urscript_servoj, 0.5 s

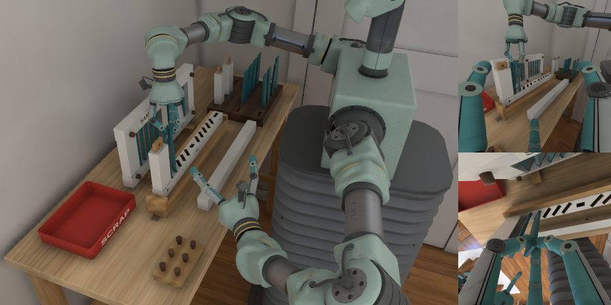R joints 102 2 -93 68 -104 106 -6, 523 72 189, -8 13 -99, -79 -61 -1, 3, tips 0 -13 145, 6 5 143, -5 5 143. L joints 58 99 -101 138 -126 -41 -37, 321 236 196, 56 -83 6, -74 -46 50, 142, tips 0 82 147, 71 -41 147, -71 -41 147. Torso joints 342. Base. Camera 124 945 847, 20 -76 -61, -96 -27 2
servoj([1.7855, 0.0417, -1.6200, 1.1928, -1.8185, 1.8485, -0.0969]) # right
rq_move(250) # right
set_thumb([0.000, -0.013, 0.145]) # right
set_index([0.006, 0.005, 0.143]) # right
set_middle([-0.005, 0.005, 0.143]) # right
servoj([1.0047, 1.7318, -1.7606, 2.4144, -2.1995, -0.7181, -0.6412]) # left
rq_move(0) # left
set_thumb([0.000, 0.082, 0.147]) # left
set_index([0.071, -0.041, 0.147]) # left
set_middle([-0.071, -0.041, 0.147]) # left
set_torso([0.342])
set_base([0.000, 0.000, 0.0000])

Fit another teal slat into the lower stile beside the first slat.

servoj([1.7830, 0.0470, -1.6192, 1.2038, -1.8197, 1.8452, -0.0899]) # right
rq_move(255) # right
set_thumb([0.000, 0.001, 0.138]) # right
set_index([-0.006, -0.004, 0.134]) # right
set_middle([0.006, -0.003, 0.135]) # right
set_base([0.000, 0.000, -0.0002])
